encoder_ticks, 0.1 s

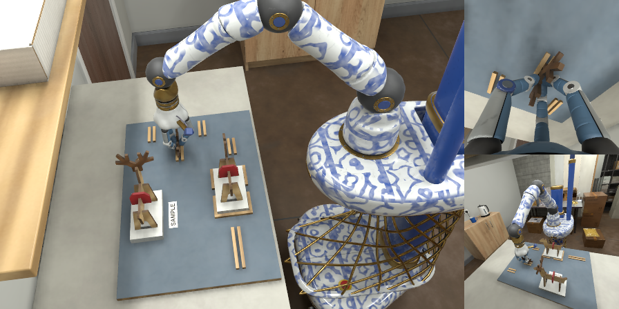R joints 8 41 -1 86 1 52 -10, 582 -83 899, 0 0 -100, 100 1 0, 2, tips 0 -12 147, 6 5 146, -6 5 146. Torso joints 528. Base. Camera 463 806 1858, -3 -65 -76, -99 10 -6
2141,2517,2035,3029,2057,2645,1933,2,0,-12,147,6,5,146,-6,5,146,528,0,0,2048

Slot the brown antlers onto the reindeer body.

2139,2501,2033,3025,2058,2665,1939,0,0,1,139,-8,-5,136,7,-4,137,528,0,0,2048
